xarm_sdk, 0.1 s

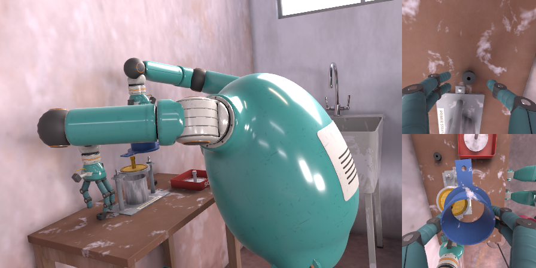R 452 -5 249, -1 2 -100, -100 0 1, 77, tips 0 -51 145, 12 44 147, -12 44 147. L 524 174 52, 0 1 -100, 100 2 0, 65, tips 0 42 145, 12 -41 146, -12 -41 147. Base. Camera -396 939 454, 53 -83 -17, -85 -52 -10
right.set_servo_cartesian([452.1, -4.7, 248.5, 179.7, 1.0, -89.9])
right.set_gripper_position(522)
right.move_thumb(0.0, -50.6, 145.2)
right.move_index(11.5, 43.6, 146.6)
right.move_middle(-11.5, 44.2, 146.6)
left.set_servo_cartesian([524.0, 174.0, 51.5, -179.8, -0.3, 91.2])
left.set_gripper_position(440)
left.move_thumb(0.0, 41.7, 145.4)
left.move_index(11.5, -40.6, 146.4)
left.move_middle(-11.5, -40.7, 146.6)
base.move(0.0, 0.0, 0.0)

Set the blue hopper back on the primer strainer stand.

right.set_servo_cartesian([497.2, 2.2, 242.5, 180.2, 1.0, -90.4])
right.set_gripper_position(424)
right.move_thumb(0.0, -25.6, 143.3)
right.move_index(11.5, 22.6, 143.6)
right.move_middle(-11.5, 22.2, 143.6)
left.set_servo_cartesian([524.2, 174.0, 52.4, -179.8, -0.3, 91.2])
left.set_gripper_position(441)
left.move_thumb(0.0, 41.8, 145.4)
left.move_index(11.5, -40.0, 146.4)
left.move_middle(-11.5, -40.5, 146.5)
